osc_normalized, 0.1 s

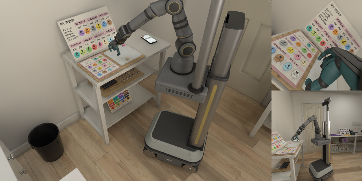R 502 67 129, 0 0 -100, 91 -42 0, 41, tips 13 3 98, 13 76 98, 5 37 63. Base. Camera -86 1085 877, 29 -67 -68, -92 -39 -1

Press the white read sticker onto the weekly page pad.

done
